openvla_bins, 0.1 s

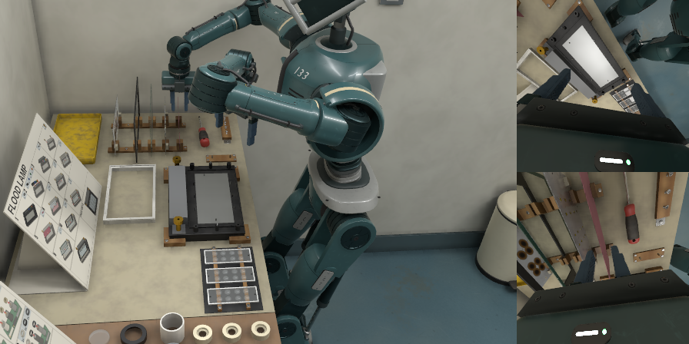R -260 -216 1934, -7 80 59, 99 -1 14, 30. L -65 -111 1611, -8 80 59, 73 45 -51, 110. Base. Camera 1124, 7 -80 -59

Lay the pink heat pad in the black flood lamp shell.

128 128 128 128 128 128 71 128 127 128 128 128 128 255 128 128 128
